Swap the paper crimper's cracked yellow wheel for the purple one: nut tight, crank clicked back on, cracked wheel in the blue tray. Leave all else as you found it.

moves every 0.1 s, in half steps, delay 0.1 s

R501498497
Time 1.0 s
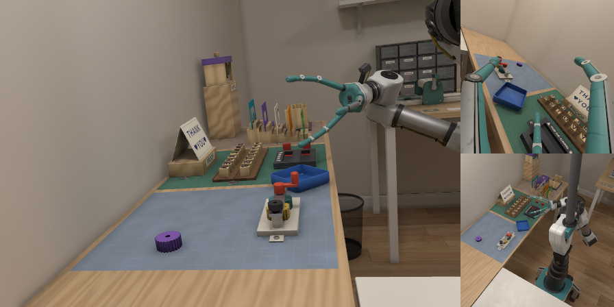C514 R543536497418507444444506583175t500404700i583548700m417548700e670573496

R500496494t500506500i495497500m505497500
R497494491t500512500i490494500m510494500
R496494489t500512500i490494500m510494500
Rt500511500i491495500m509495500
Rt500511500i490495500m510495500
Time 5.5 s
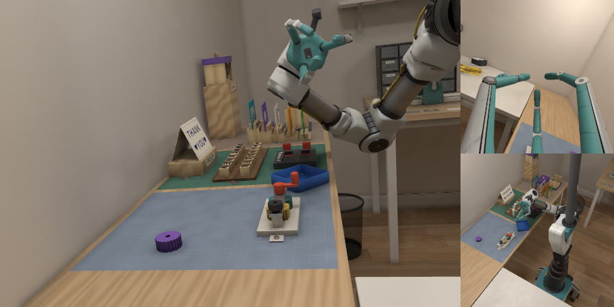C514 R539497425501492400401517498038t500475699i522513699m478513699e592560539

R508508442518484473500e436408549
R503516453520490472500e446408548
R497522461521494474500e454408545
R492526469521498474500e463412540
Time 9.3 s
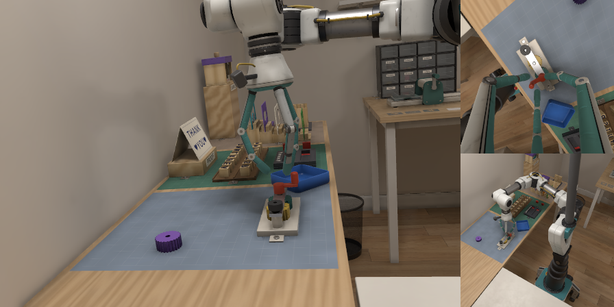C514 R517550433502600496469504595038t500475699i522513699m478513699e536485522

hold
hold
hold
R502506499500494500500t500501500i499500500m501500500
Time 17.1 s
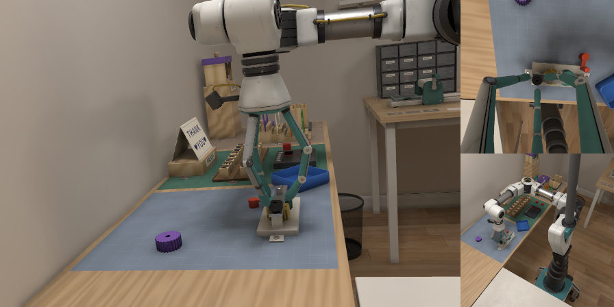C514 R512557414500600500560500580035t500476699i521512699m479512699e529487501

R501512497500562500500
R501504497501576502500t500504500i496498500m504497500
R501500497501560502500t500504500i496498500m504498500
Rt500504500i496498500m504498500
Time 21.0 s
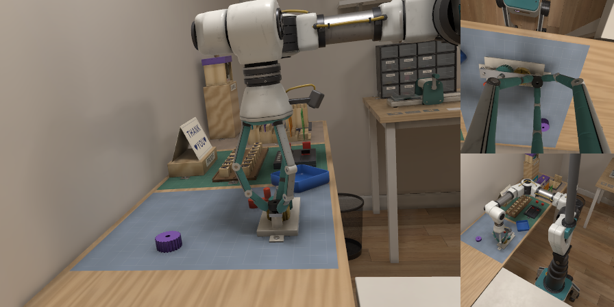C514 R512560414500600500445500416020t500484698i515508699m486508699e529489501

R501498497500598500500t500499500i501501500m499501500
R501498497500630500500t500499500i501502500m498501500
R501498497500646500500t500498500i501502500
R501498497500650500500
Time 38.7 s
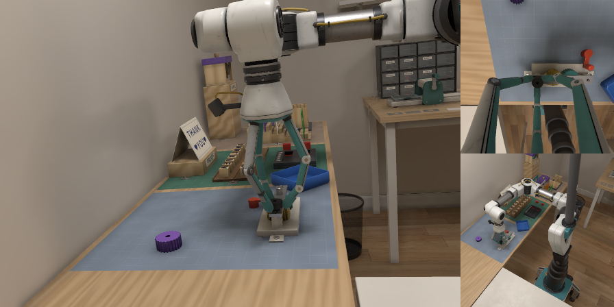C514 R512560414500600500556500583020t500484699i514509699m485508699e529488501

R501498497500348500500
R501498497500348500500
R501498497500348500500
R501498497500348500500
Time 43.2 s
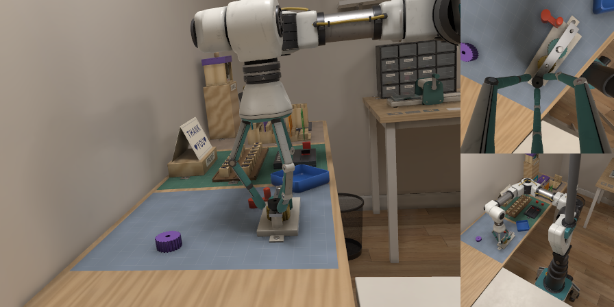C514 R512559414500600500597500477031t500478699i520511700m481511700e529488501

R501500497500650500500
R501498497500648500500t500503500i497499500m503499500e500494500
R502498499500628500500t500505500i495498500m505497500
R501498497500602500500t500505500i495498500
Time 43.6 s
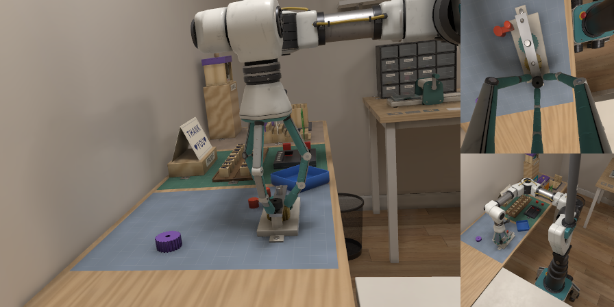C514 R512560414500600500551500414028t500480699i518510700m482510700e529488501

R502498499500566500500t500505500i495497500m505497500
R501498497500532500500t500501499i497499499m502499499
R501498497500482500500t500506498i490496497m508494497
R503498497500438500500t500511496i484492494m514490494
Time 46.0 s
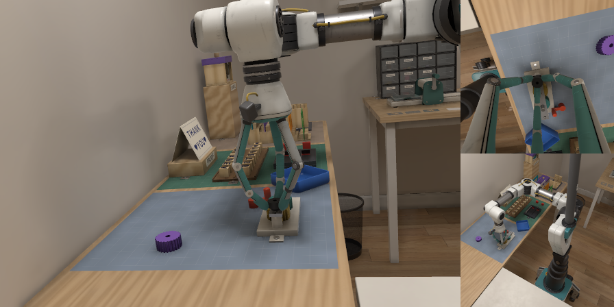C514 R513559414500600500430500571020t500483699i515508699m486508699e529489501

R501496497500352500500t500513496i484489493m519492493
R501494497500352500500
R501494497500350500500
R501494497500350500500
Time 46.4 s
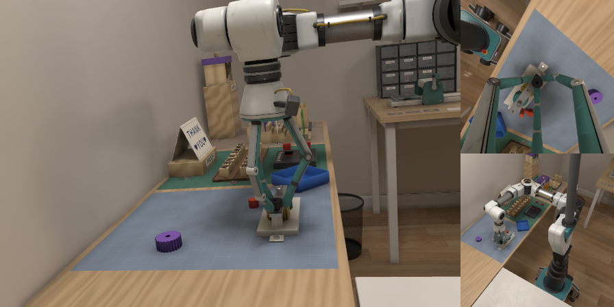C514 R512559414500600500400500498020t500484699i515508699m486508699e529489501

R501494497500350500500
R501494497500356500500
R501494497500394500500
R501496497502438499500
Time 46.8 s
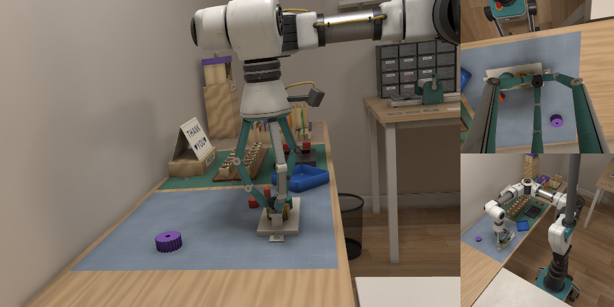C514 R512559414500600500432500427020t500484699i516507699m487509699e529489501

Ri482490493m516490493
hold
R501498497500498500500
hold
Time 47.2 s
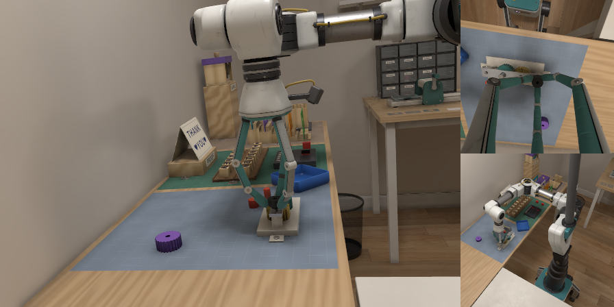C514 R512559414500600500446500416020t500484699i516507699m487508699e529489501

hold
R503490497500502500500
R501482497500506500500
R498474501500518500500i481491493
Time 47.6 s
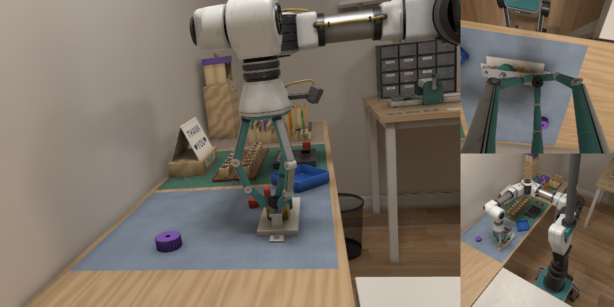C514 R512558414500600500446500416020t500484699i516508699m487508699e529489501

R491472505500532500500
R481480513500544500500
R473492520500550500500
R466502524500552500500
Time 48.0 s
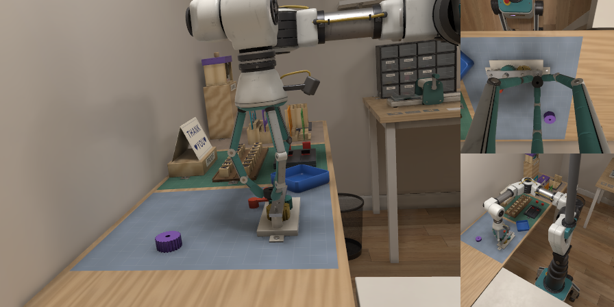C514 R510554415500600500432500426020t500484699i515508699m487508699e529487502

R460508526500552500500
R458510527500552500500
R459512529500552500500
R458512527501552502500
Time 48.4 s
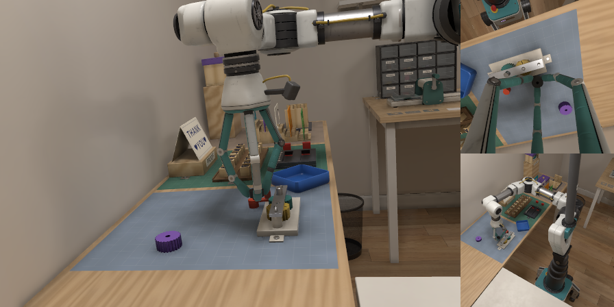C514 R504556420500600500414500449020t500484699i515508699m487508699e530487504

R462514525501552502500
R467518522501552502500
R474526517500550500500
R482530510500546500500
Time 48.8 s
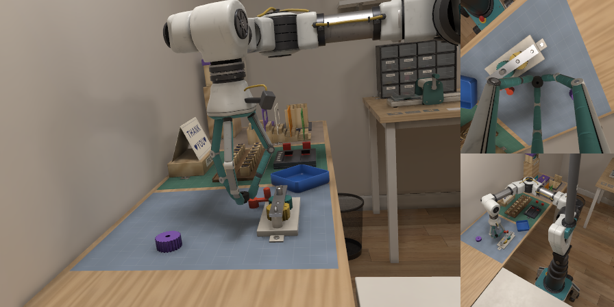C514 R498559424500600500403500475020t500484699i515508699m487508699e531488507

R491536505500538500500
R496542501501526502500
R500548500m516490494
R501542497
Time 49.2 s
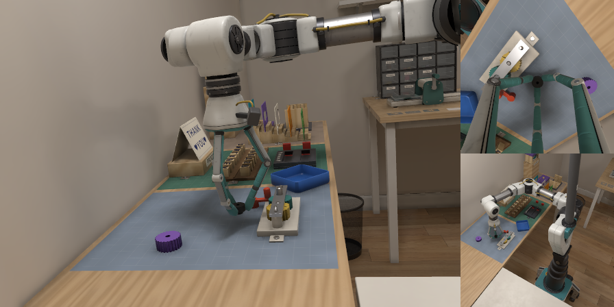C514 R496565425500600500400500495020t500484699i515508699m487508699e531491507

R503534497t500510497i486492495m512492495
R501518497502500499500t500503499i496497498m505498498
Rt500499500i501500500m500501500
Rt500499500i501500500m500501500
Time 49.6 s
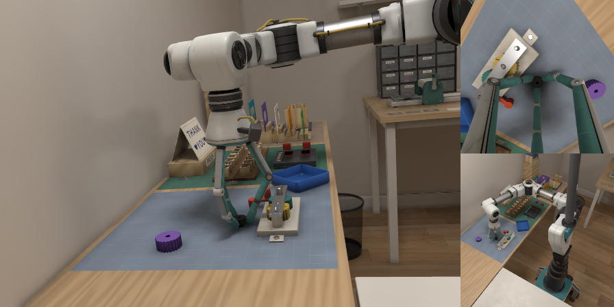C514 R496570425500600500400500496021t500483699i516509699m486508699e531495507

R502498499500500500500t500498500i501501500m499501500
Rt500498500i502501500m498501500
Rt500494500i505503500m494503500
Rm494503500
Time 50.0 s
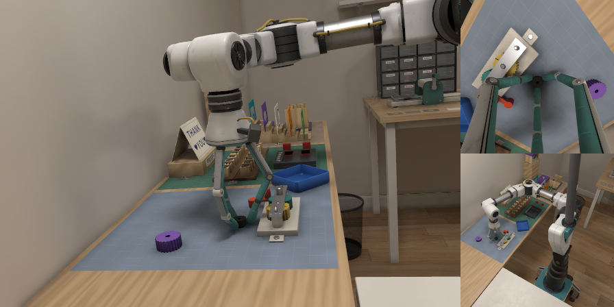C514 R496570425500600500400500496027t500480699i518510700m484510699e531495507

Rt500496500i503502500
hold
R501490497t500495500i504503500m496503500
R501478497
R501458497i503502500m497502500
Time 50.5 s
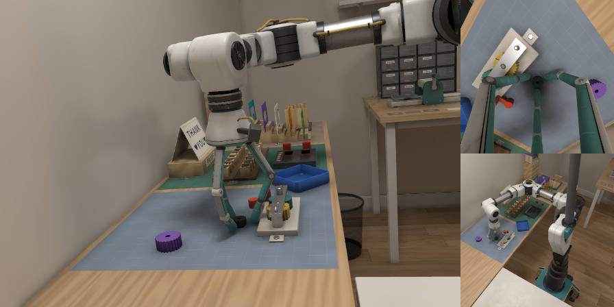C514 R496570425500600500400500496039t500474699i523513700m478513700e531495507

R503440497500502500500
R517430501500508500500
R538430506500516500500
R563440513500522500500
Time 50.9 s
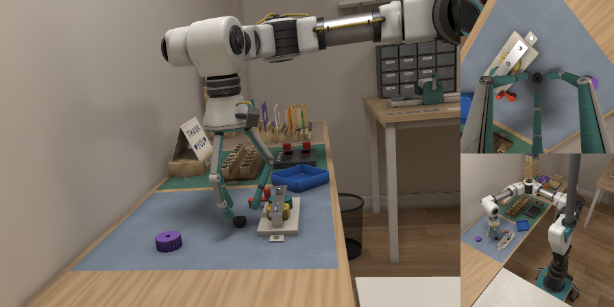C514 R496562425500600500400500497046t500471699i526515700m475515700e531491507

R585454520500524500500
R587474519499524498500
R575498517499522498500e512496536
R552524510501518497500e508508523
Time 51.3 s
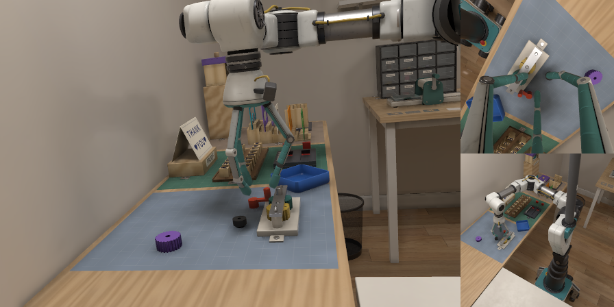C514 R507554428499600500400499509046t500471699i526515700m475515700e533487513

R529544505
R513548500t500504500i495497500m504497500
R506544498500502500500
R501530497t500504500i495497500m504497500
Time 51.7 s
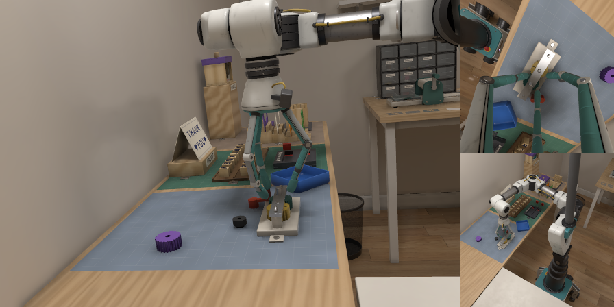C514 R514559430500600500401500517044t500472699i525514700m475514700e534489516

Rt500504500i495497500m504498500
Rt500504500i495497500m505498500
Rt500504500i496497500m504498500
Rt500499500i496497500m504498500
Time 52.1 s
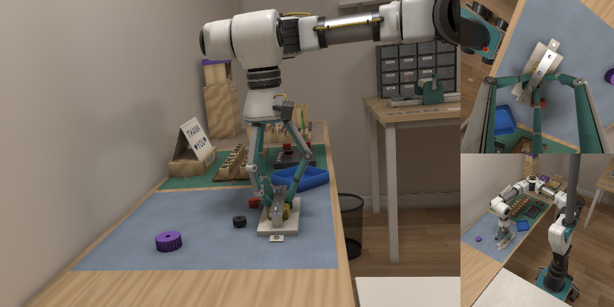C514 R514563430500600500402500518030t500477699i518510700m481511699e534490516

Ri496497500m500499500
Rt500502500i499499500m501499500
Rt500507499i494496498m506496498
Rt500508498i492495497m508495497
Rt500508498i492494497
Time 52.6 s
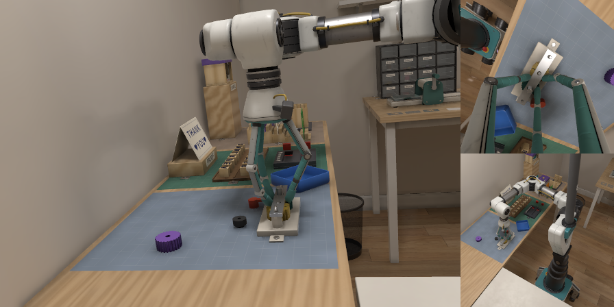C514 R514563430500600500402500518026t500478700i515509699m485510699e534491516

Rt500508498i495494498m504495499
Ri497494499
hold
R501492497
R501484497i498493499m502494499
R501468497
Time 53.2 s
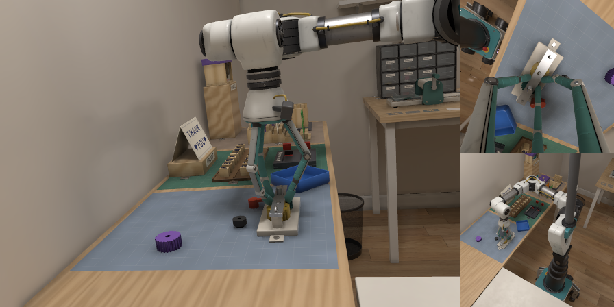C514 R514563430500600500402500517021t500478699i511509699m488509698e534491516

R501454496
R497452484502500499500i495495498m504496498
R491458467504500499500
R481472437506500498500
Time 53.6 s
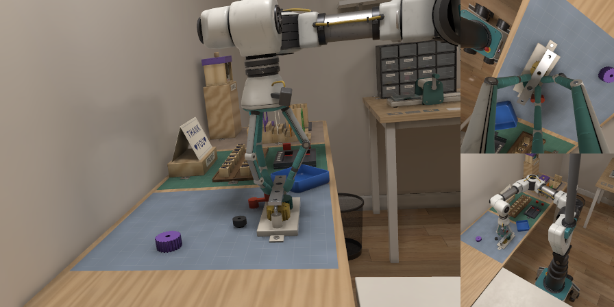C514 R513557429500600500402500518021t500478699i511509699m488509698e534488516

R471484408506500500500
R461492384508500499500
R457494373508500499500
R459496377508500499500
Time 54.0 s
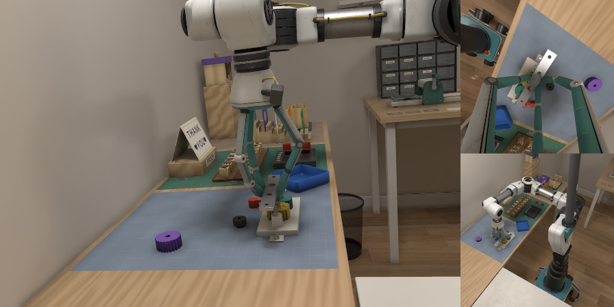C514 R509554415501600504402501518020t500478699i510509699m489509698e529485502

R465498389506500500500
R473508414504500501500i497494498m502495499
R482522439504500501500
R488544464
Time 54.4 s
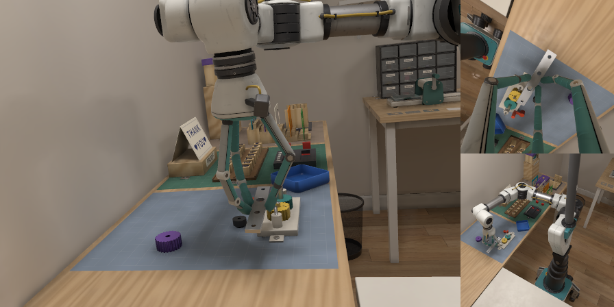C514 R503555399502600508402501518020t500478699i510509698m489509698e527484480

R496562482
R500568494
R502564499
R502550499
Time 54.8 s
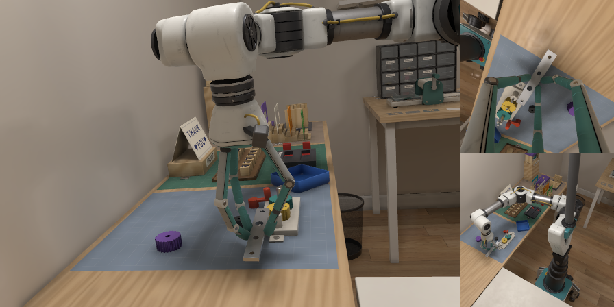C514 R502564396502600509402501518020t500478699i510509698m489509698e527488474

R502534499t500506499i499495499m502496499
Rt500502500i500498500m501499500
Rt500499500i501500500m499500500
Ri501501500m499501500
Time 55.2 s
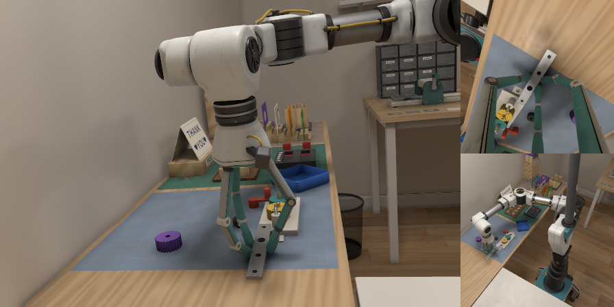C514 R502570396502600509402500518021t500477700i511509699m489509698e527492474

Rt500499500i502501500m498501500
Rt500498500i502501500m497501500
Rt500494499i507503500m493503500
Rt500492500i512505501m489505501
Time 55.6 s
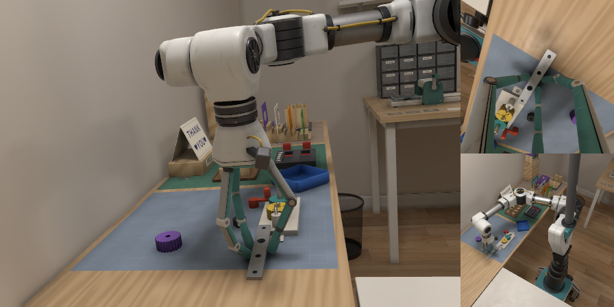C514 R502570396502600509402500518026t500475700i513510699m486510698e527492474

Rt500496500
Rt500500501i507502501m494502501
R502490499t500498500i506502500m494502500
R502478499t500496500i506502500m494502500
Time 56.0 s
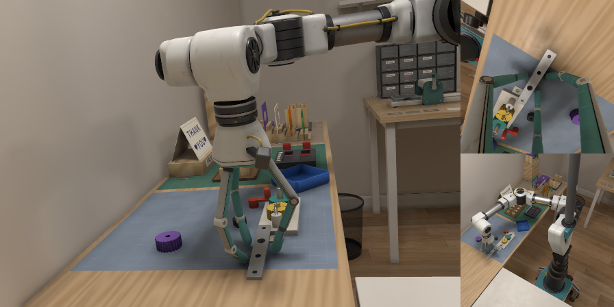C514 R502570396502600509402500518045t500470700i524515700m476515699e527492474

R503458503498498501500i504502500
R507440508498496501500
R515434531496492501500
R527440563494488502500
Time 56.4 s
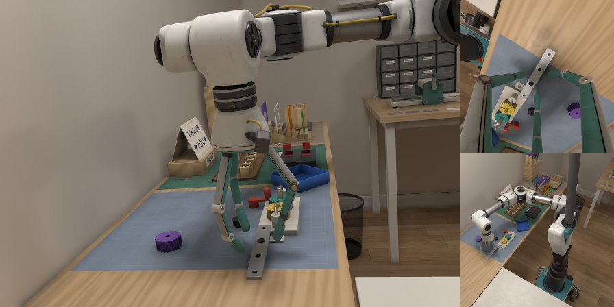C514 R502564396502600508401500516055t500465700i529517700m471517699e527489476

R538452593494486500500
R547462615492486501500
R550468616492486501500
R546476607494488500500
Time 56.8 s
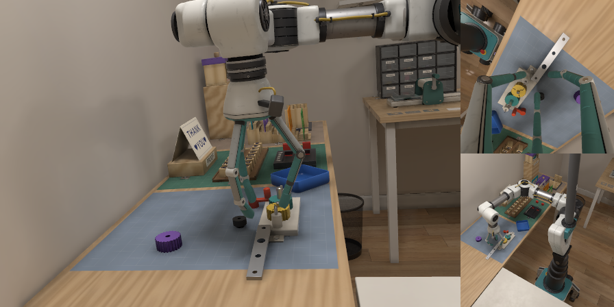C514 R507556410500600504400500509055t500465700i529517700m471517699e528486491

R536494583496488499500
R524522553497490499500
R513546527
R508560510499496498500
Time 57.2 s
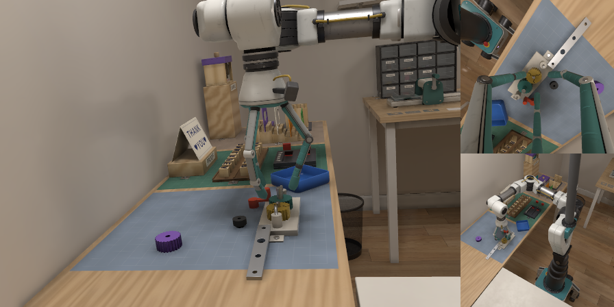C514 R513556423499600500400499503055t500465700i529517700m470517699e531486509

R503558501t500505500i495497500m504498500
R502546499
R501530497t500505500i495497500m504498500
Rt500506500i495497500m504498500
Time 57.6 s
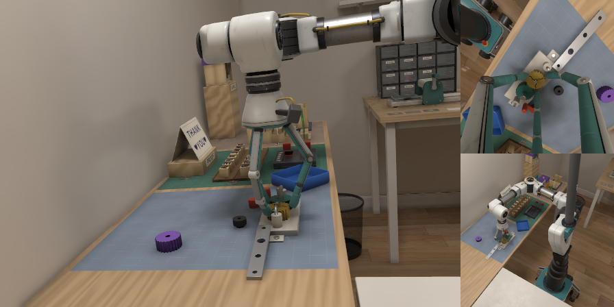C514 R513565424500600500400500502047t500470700i525514700m474515699e532491511

R501506497t500501500i495497500m504498500
Ri495497500m504498500
Ri499500500m504498500
Rm504498500
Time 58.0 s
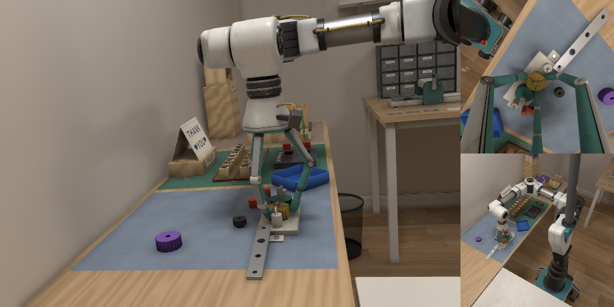C514 R513566424500600500400500502040t500470700i521512700m479513699e532492511

Rt500502499i498499499m500499500
Rt500507498i492495497m505497498
Rt500510497i488492496m509494497
Rt500510498i488492497m511494497
R502496499t500511498i487491496m512492496
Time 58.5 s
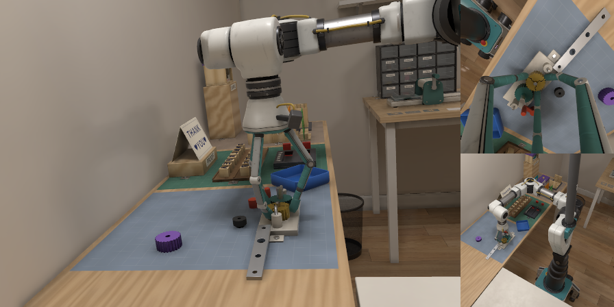C514 R513566424500600500400500502037t500471699i519512699m480512699e532492511

R502488499t500512498i486490496m513492496
R501478497t500512497m512492496
R501460497
R501444497
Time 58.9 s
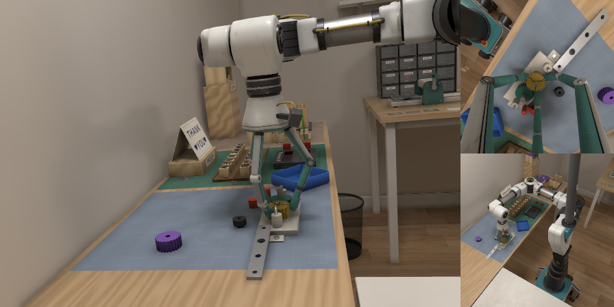C514 R513565424500600500400500502036t500471699i519512700m481512699e532492511

R503434501
R505432509
R512446530
R522464554
